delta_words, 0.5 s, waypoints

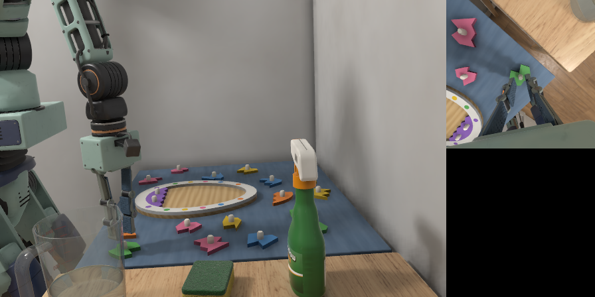R -219 318 817, 0 100 1, -56 1 -83, 25. Base. Camera 373, -1 21 98, 100 6 0

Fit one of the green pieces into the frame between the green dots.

R right 2 down 22 tipaway 0 B500500500
